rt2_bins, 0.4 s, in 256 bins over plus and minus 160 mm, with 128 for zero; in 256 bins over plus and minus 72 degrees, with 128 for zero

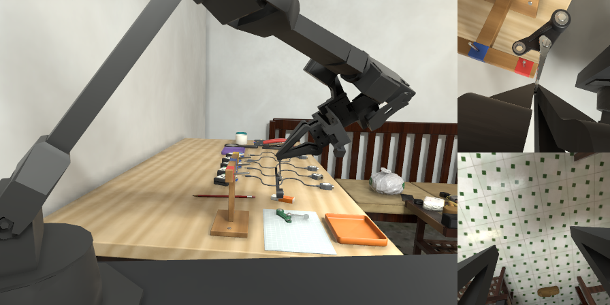R 397 -469 253, 5 4 -100, 7 100 4, 66. L 304 165 183, 22 81 -54, -97 20 -9, 1. Camera -215 302 278, 98 -8 -18, -8 -100 2

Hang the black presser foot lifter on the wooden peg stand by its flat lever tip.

0 128 128 128 128 128 128 0 129 132 128 128 122 132 255
